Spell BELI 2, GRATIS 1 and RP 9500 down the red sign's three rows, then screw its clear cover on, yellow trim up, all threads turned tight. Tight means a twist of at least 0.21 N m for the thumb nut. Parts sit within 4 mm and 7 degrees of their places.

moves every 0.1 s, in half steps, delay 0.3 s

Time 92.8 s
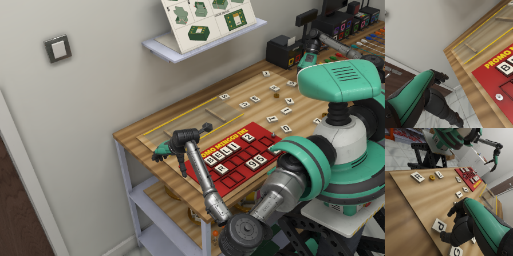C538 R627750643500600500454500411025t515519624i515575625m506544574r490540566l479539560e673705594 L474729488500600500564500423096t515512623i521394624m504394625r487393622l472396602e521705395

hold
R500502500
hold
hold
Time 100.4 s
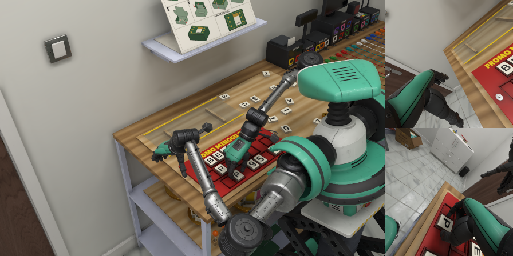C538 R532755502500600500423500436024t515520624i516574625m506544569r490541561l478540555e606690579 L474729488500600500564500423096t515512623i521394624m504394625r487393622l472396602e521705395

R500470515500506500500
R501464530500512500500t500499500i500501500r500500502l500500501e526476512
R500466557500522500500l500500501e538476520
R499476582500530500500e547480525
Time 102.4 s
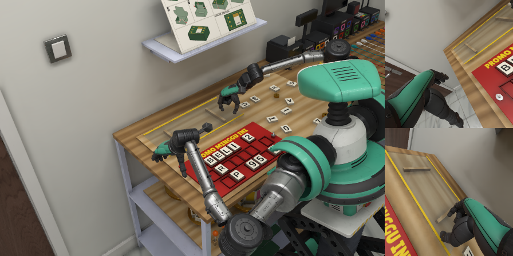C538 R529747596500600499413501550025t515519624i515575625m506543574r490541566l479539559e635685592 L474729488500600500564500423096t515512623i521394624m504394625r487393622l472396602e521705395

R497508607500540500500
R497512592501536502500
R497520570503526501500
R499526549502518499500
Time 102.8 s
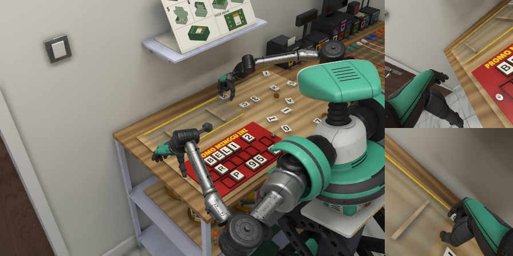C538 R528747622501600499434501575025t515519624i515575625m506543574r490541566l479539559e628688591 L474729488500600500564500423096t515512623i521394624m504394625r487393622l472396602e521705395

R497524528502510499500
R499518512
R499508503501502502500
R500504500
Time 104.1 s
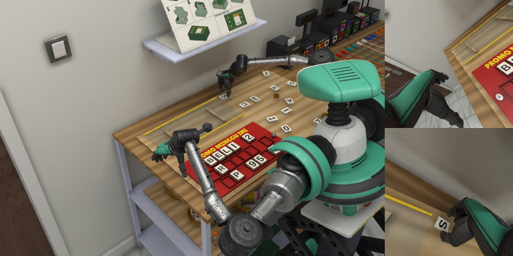C538 R528755637500600500450500587025t515519624i515575625m506543574r490541566l479539559e622694590 L474729488500600500564500423096t515512623i521394624m504394625r487393622l472396602e521705395

R502512499t500505500i500495500
Rt500505500i500495500
R500502500t500504500i500495500
Rt500504500i500495500
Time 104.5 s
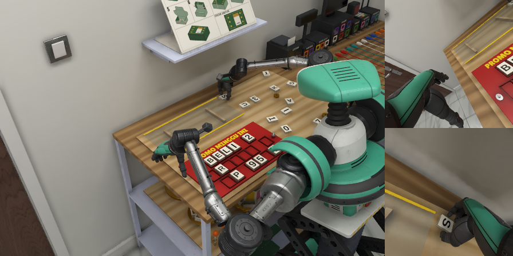C538 R528759636500600500449500586023t515520624i515574625m506543574r490541566l479539559e621695590 L474729488500600500564500423096t515512623i521394624m504394625r487393622l472396602e521705395

Rt500504500
Rt500504499i500495499r500500499
R500498500t501509498i502490497m500500497r500500497l500500498
R500492500t501513497i502486496
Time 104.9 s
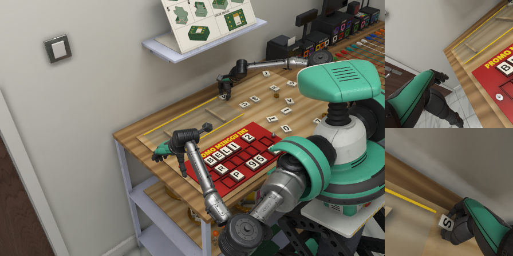C538 R528760636500600500449500586016t515525625i515569626m507543574r490541566l479539559e621695590 L474729488500600500564500423096t515512623i521394624m504394625r487393622l472396602e521705395

R501482497m500500497r500500497l501500497
R503466492500496500500t501515496i501486496m500500497r500500497
R503452483500492500500m500500497l501501498
R508448461500480500500m500500497r500500497l500500498
R515454433500468500500m500500497l500500498e553466510
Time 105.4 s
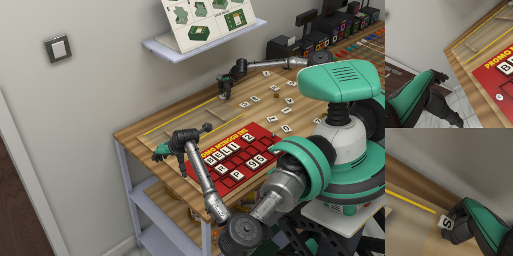C538 R528758636500600500449500586015t515525624i515567625m507543571r490541563l479539557e622693590 L474729488500600500564500423096t515512623i521394624m504394625r487393622l472396602e521705395

R522470410499456498500m500500497r499500497l500500498e565470512
R525486393499446498500e563482512
R525498384500442500500m500500497r500501497l500501498e563494512
R525498383500442500500e551498509
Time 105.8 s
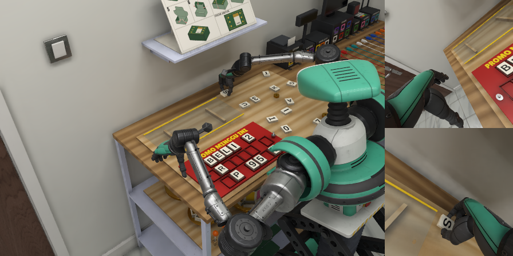C538 R530748626500600500435499576015t515526624i515567625m507543567r491541560l479540554e632687592 L474729488500600500564500423096t515512623i521394624m504394625r487393622l472396602e521704395

R526502382499440498500e544502508
R525502384499440498500m500502499r499501499l500501499e534506506
R525500383498442501500e527508505
R525500383497442499500e522510505
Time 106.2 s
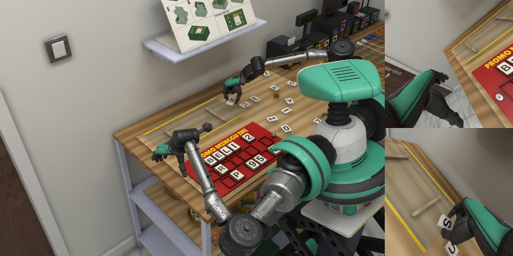C538 R536747601500600501409500542015t515526624i515567625m507543564r490541557l479541552e644686594 L474729488500600500564500423096t515512623i521394624m504394625r487393622l472396602e521705395

R526500382497440499500e511510504
R525500383499440498500e499510503
R525502383499442498500e490510502
R525502384497442499500e483510501
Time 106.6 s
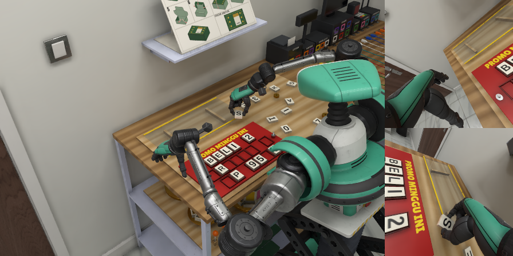C538 R541746577500600501400500500016t515526624i515567625m507545563r490542556l478542551e648687595 L474729488500600500564500423096t515512623i521394624m504394625r487393622l472396602e521705395

R523506394497446499500
R519508409498454501500
R514516427498464501500
R512518446499474498500
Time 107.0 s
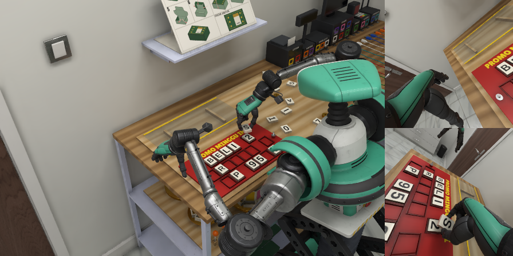C538 R547747552500600501409500459016t515526624i515567625m507545563r490542556l478542551e645689595 L474729488500600500564500423096t515512623i521394624m504394625r487393622l472396602e521704395

R507516468499484498500
R504514485498492501500
R502510495
hold
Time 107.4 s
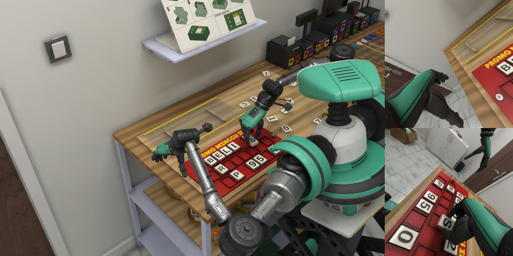C538 R549749539500600501421500439016t515526624i515567625m507545563r490542556l478542551e641692595 L474729488500600500564500423096t515512623i521394624m504394625r487393622l472396602e521704395

hold
hold
hold
R497506499500496500500e495494498
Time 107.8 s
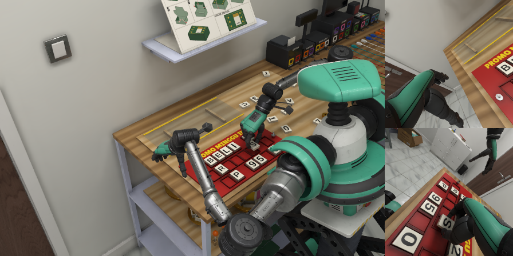C538 R550751537500600500423499436016t515526624i515567625m507545563r490542556l478542551e640693595 L474729488500600500564500423096t515512623i521394624m504394625r487393622l472396602e521704395

R497514499500494500500e493500499
R499520498e494510501
R500522500t500511498i502490498r500501500
R500514500t500504499i501497499
R500506500t500499500i500501500r500499500
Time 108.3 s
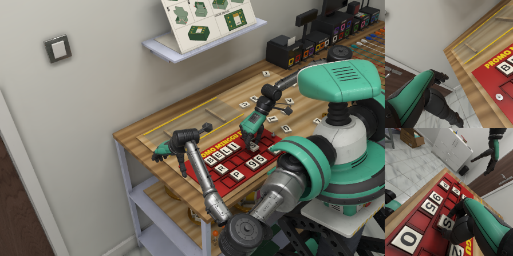C538 R550753537500600500425499434016t515526624i515567625m507545563r490542556l478542551e639693595 L474729488500600500564500423096t515512623i521394624m504394625r487393622l472396602e521705395

R502506499502500499500t500499500r500499500
R500504500
R500502500i500502501
R500498500t501497500i500506501
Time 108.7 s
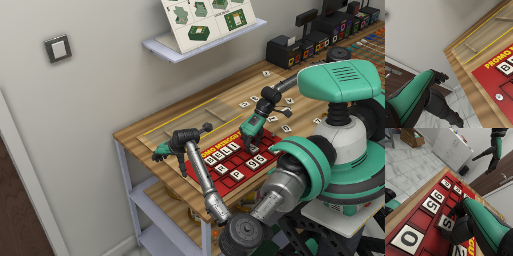C538 R550756537499600500425499434018t515523624i515567625m507545563r490542556l478542551e639695595 L474729488500600500564500423096t515512623i521394624m504394625r487393622l472396602e521705395

Ri500507500
hold
Rt500499500i500502500m500499505r500500503l501498502
Rm500498507r500499504l501497503
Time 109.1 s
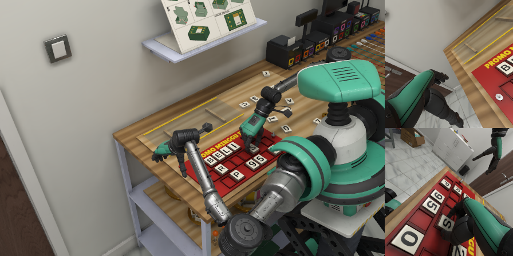C538 R550756536500600500425500434023t515521624i515572625m507545563r490542556l478542551e639694595 L474729488500600500564500423096t515512623i521394624m504394625r487393622l472396602e521705395

Rm500498507r500499508l500498505
Rm499500506r500499506l500499504
R500498500m499500505
R500492500r500500502l501500502
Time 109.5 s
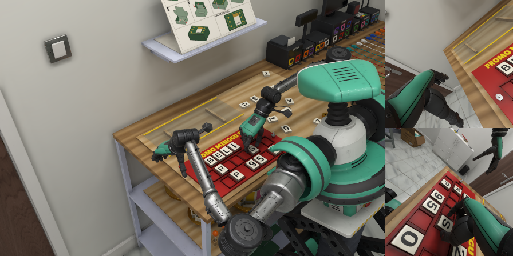C538 R550756537500600500425500434024t515520624i515574625m507543569r490540561l478539554e639694595 L474729488500600500564500423096t515512623i521394624m504394625r487393622l472396602e521705395

R503484501m500500502r500500502l501500502
R507472510500502500500
R513466523500504500500t500497500i500502500l500500502
R524468542500510500500t500493500i500507500
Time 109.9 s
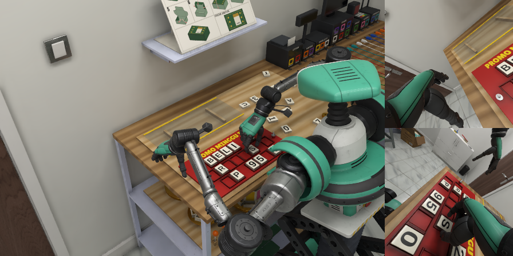C538 R550754537500600500425500434024t515520624i515574625m506543574r490540565l479539558e639694595 L474729488500600500564500423096t515512623i521394624m504394625r487393622l472396602e521705395

R535476561500516500500i500506500e568492504
R544484579500518500500e582498501
R549494590499520498500
R553500594499522498500
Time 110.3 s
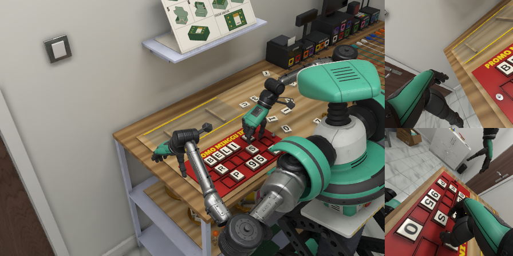C538 R554748545500600501420500440032t515515625i515580625m506543574r490540566l478539560e649692596 L474729488500600500564500423096t515512623i521394624m504394625r487393622l472396602e521705395

R553500594500522500500
R551498595500522500500
R550500594499522498500e567514482
R546508584502520499500e560510481
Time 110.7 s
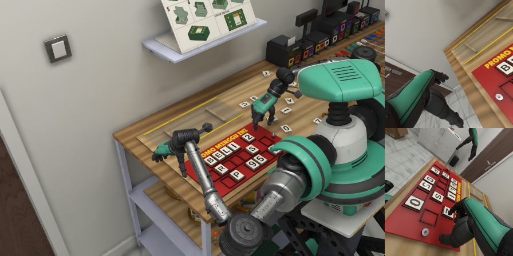C538 R565747565499600500412499453034t515513624i515580625m506543574r490540566l478539560e668696595 L474729488500600500564500423096t515512623i521394624m504394625r487393622l472396602e522704395

R540514572502518499500
R530522554500514500500
R520526537500508500500
R510522522501504497500
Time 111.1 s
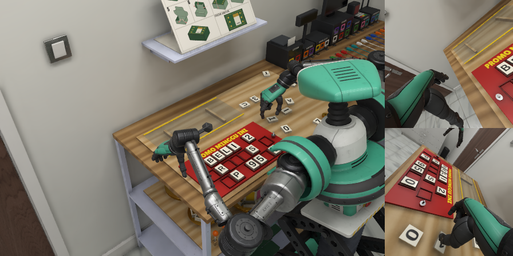C538 R575748583500600500406500467034t515513624i515580625m506543574r490540566l478539560e681699591 L474729488500600500564500423096t515512623i521394624m504394625r487393622l472396602e521705395

R504516509
R501510502
hold
hold
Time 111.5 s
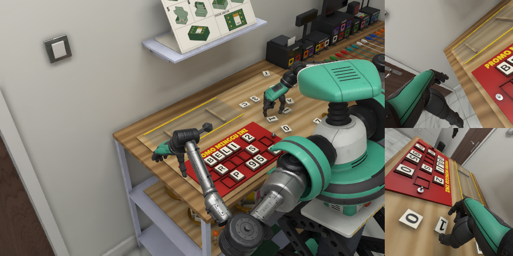C538 R578753589500600500404500471034t515513624i515580625m506543574r490540566l478539560e684701590 L474729488500600500564500423096t515512623i521394624m504394625r487393622l472396602e521704395

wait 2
R500508500
R500516500501498502500
R500522500
R502524499t500504500i500497500
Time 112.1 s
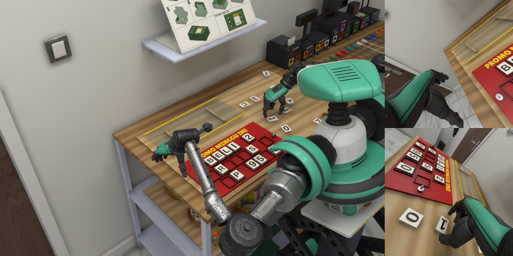C538 R578754589501600500404501471034t515513624i515580625m506543574r490540566l478539560e683702590 L474729488500600500564500423096t515512623i521394624m504394625r487393622l472396602e521704395

R502518499t500506500i500495500
R500510500i500495500
Rt500505500i500495500
Rt500504500i500495500
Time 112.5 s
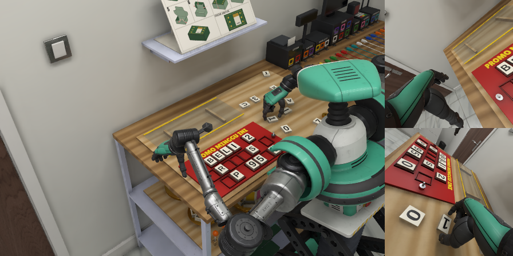C538 R578759589500600500405500470032t515515625i515579625m506543574r490540566l478539560e684703590 L474729488500600500564500423096t515512623i521394624m504394625r487393622l472396602e521704395

R500500500t500504499i501495499r500500499l501500499
Rt500510498i501490498m500500497r500500497l501501498
Rt501514497i502486497l501500497
R500492500i501487498m500500497r500500497l501500497
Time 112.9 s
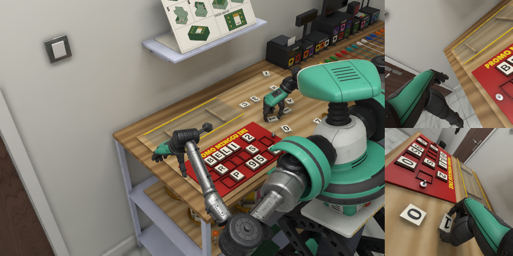C538 R578759589500600500405500470025t515519625i515575626m506543574r490540566l479539560e684703590 L474729488500600500564500423096t515512623i521394624m504394625r487393622l472396602e521704395

R500482500t501515497i501486497m500500497r500500497l501500497
R500464496500496500500m500500497r500500497
R498452490500488500500m500500497r500500497l500500498
R493448479500470500500m500500497r500500497l500500498e484482508
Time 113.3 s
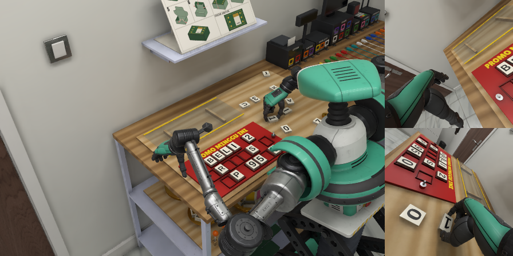C538 R578758589500600500405500470024t515520624i515574625m506543571r490540563l479539556e683703590 L474729488500600500564500423096t515512623i521394624m504394625r487393622l472396602e521704395

R489456468500452500500e468478513
R485474458500438500500m500500497r500501497l500501498
R484488452500432500500
R483498450499428498500m500500497
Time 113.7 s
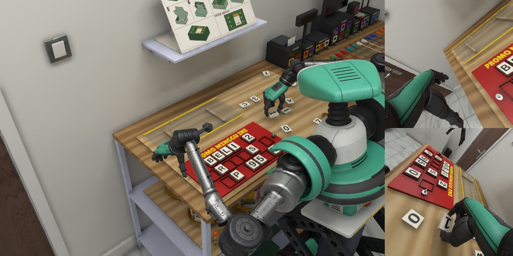C538 R577748585500600501413500451024t515520624i515574625m506544567r490540559l479539553e680700591 L474729488500600500564500423096t515512623i521394624m504394625r487393622l472396602e521705395

R484500452500428500500
R483500450500428500500m500501498r500501499l500501499e423496514
R483500450500428500500e418492509
R483500450500428500500
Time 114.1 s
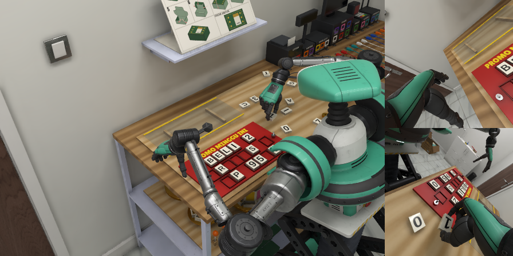C538 R573747575500600500449500414024t515520624i515574625m506544564r490541557l479540552e666699596 L474729488500600500564500423096t515512623i521394624m504394625r487393622l472396602e521705395

R485500449500428500500m500501500r499501499l500501500
R483500450500428500500
R484500452500428500500e413496490
R486502456500436500500e423490485
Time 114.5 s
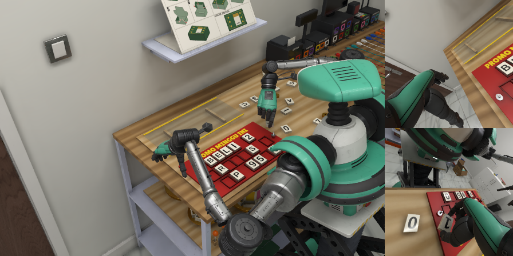C538 R570747564499600500501500400024t515520624i515574625m506545563r490542556l478541551e649699597 L474729488500600500564500423096t515512623i521394624m504394625r487393622l472396602e521704395

R488504459502444499500
R490506469502454499500
R493510477500466500500
R495512485500478500500
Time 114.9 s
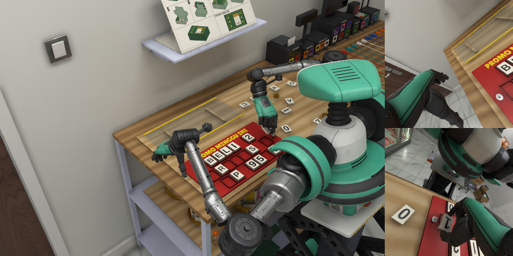C538 R567747554500600500547500412024t515520624i515574625m506545563r490542556l478542551e632698594 L474729488500600500564500423096t515512623i521394624m504394625r487393622l472396602e521704395

R498512492500488500500
R500508496500494500500
hold
R500500500
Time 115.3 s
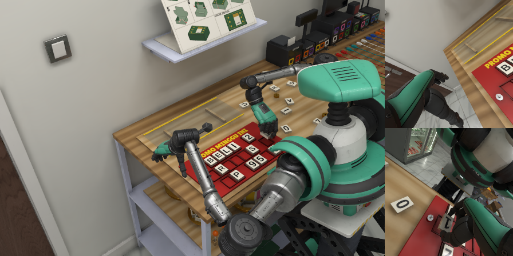C538 R565750551500600500563500423024t515520624i515574625m506545563r490542556l478542551e625700592 L474729488500600500564500423096t515512623i521394624m504394625r487393622l472396602e521704395

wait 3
R500504500
R500510500500498500500
R503516501
R503520501500498500500
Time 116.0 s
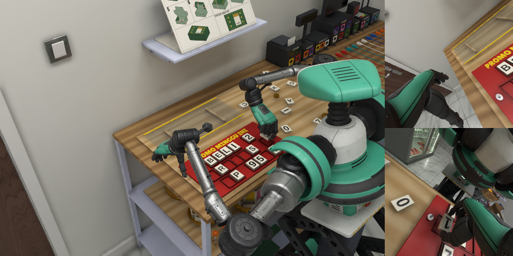C538 R565750551500600500564500423024t515520624i515574625m506545563r490542556l478542551e625700592 L474729488500600500564500423096t515512623i521394624m504394625r487393622l472396602e521704395

R500520500
R500516500t500511498i502489498r500501500e497500499
R500510500t500504500i501496500
R500506500t500499500i500501500r500499500
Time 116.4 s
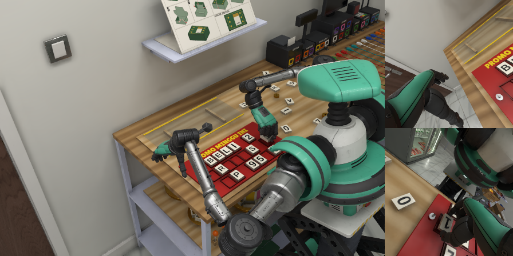C538 R566754551500600500565500424024t515520624i515574625m506545563r490542556l478542551e625702592 L474729488500600500564500423096t515512623i521394624m504394625r487393622l472396602e521704395

Rt500499500i499501500r500499500
Ri499500500
R500498500i500501500
R500494500t500497500i500504500
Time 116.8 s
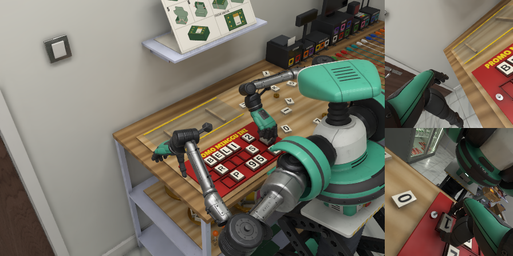C538 R565756551500600500565500424026t515519624i515574625m506545563r490543556l478542551e625702592 L474729488500600500564500423096t515512623i521394624m504394625r487393622l472396602e521704395

Rt500496500i500504500
hold
Rm500499504r500500503l501498502
Rm500498507r500499504l500499503
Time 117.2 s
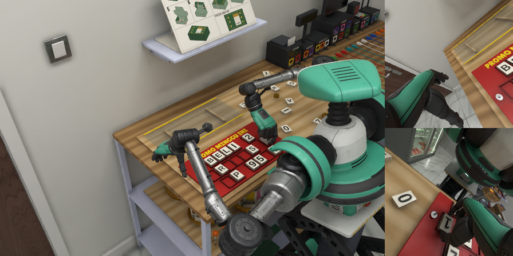C538 R565755551500600500565500424029t515517624i515578625m506545563r490542556l478542551e625702592 L474729488500600500564500423096t515512623i521394624m504394625r487393622l472396602e521704395

Rm500498507r500499507l501498505
Rm500500507l500499504
R502498499r500500504
R502490499m500500503r500500502l500500502
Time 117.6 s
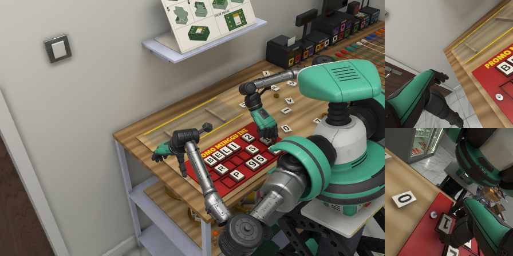C538 R565755551500600500565500424032t515514624i514579625m506544568r490541559l478541553e625702592 L474729488500600500564500423096t515512623i521394624m504394625r487393622l472396602e521704395

R501482502m500500502r500500502
R506472513500502500500r500500502l501500502
R515466528500506500500t500499500i501502500
R528468551500510500500
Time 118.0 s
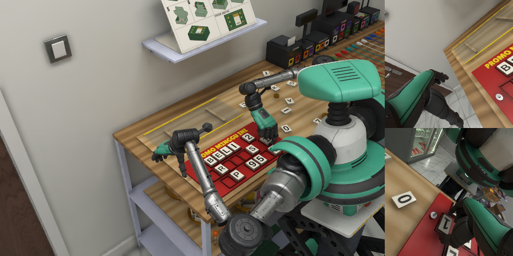C538 R566754551500600500565500424032t515514624i514579625m506544573r490540564l478540557e625701592 L474729488500600500564500423096t515512623i521394624m504394625r487393622l472396602e521704395

R538476573500516500500e563488517
R549488592500520500500t500499500e576492517
R555496604500522500500e579500514
R557500608500524500500e573508510
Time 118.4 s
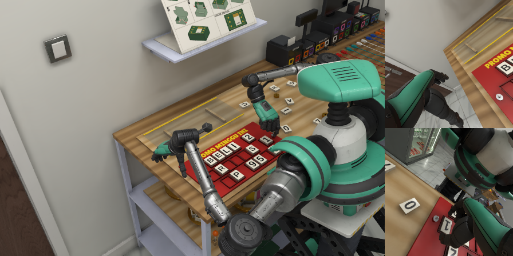C538 R570748559500600500561500421034t515514624i515581625m506544574r490541566l479540559e634699595 L474729488500600500564500423096t515512623i521394624m504394625r487393622l472396602e521704395

R557500608500524500500e571504505
R557500608502522499500e558504502
R555498609502522499500e550504499
R556500606502524499500e537502498
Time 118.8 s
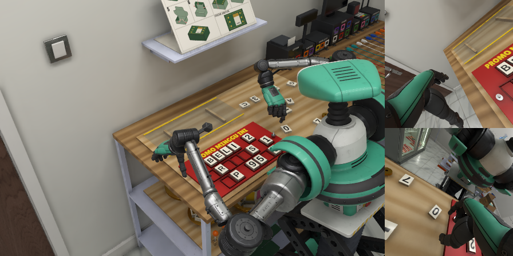C538 R581747581499600499546499411034t515513624i515581625m506544574r490541566l479540559e650700597 L474729488500600500564500423096t515512623i521394624m504394625r487393622l472396602e521705395

R556502606502524499500e528502498
R549506596502520499500e517506499
R543514582502516499500e505510502
R531520563502512499500e502504499
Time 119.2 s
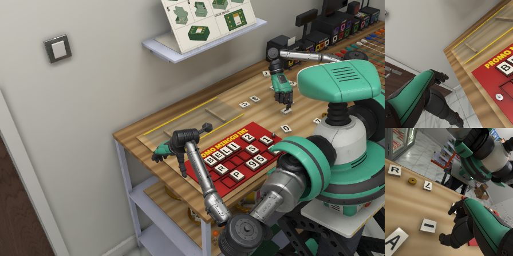C538 R592747601499600499532500405034t515513624i515581625m506544574r490541566l479540559e658700597 L474729488500600500564500423096t515512623i521394624m504394625r487393622l472396602e521705395

R523526544502510499500
R512524525
R505520511
R500508504
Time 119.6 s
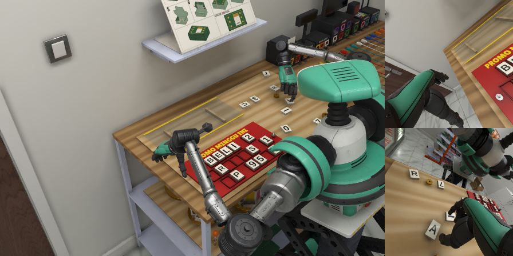C538 R602750621500600500518500402034t515513624i515581625m506544574r490541566l479540559e660702597 L474729488500600500564500423096t515512623i521394624m504394625r487393622l472396602e522704395

R500504500500500500500
R499500498
hold
hold
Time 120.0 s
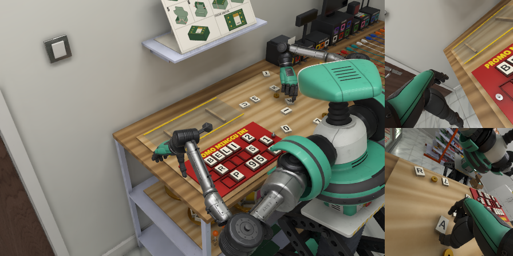C538 R603754623500600500517500401034t515513624i515581625m506544574r490541566l479540559e660703597 L474729488500600500564500423096t515512623i521394624m504394625r487393622l472396602e522704395

hold
R499508498
R501516497500498500500
R502522499
R500522500t500503500i499497500
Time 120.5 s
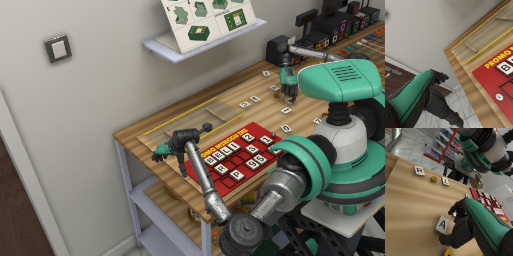C538 R603754623500600500517500401034t515513624i515581625m506544574r490541566l479540559e660703597 L474729488500600500564500423096t515512623i521394624m504394625r487393622l472396602e522704395

R500518500t500505500i499495500
R500510500t500505500i500495500
Rt500504500i500495500
Rt500504500i500495500
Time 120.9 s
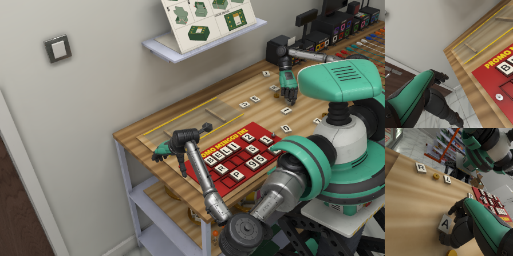C538 R603759623500600500518500402031t515515624i515579625m506544574r490541566l479540559e660705597 L474729488500600500564500423096t515512623i521394624m504394625r487393622l472396602e522704395

hold
Rt500501500i500498500
Rt500507499i501493499m500500498r500500498l500500499
R500492500t501512498i502488498m500500497r500500497l500500497
R499482498t501514497i502486497m500500497
R497466493500504500500t501515497i501485497m500500497r500500497
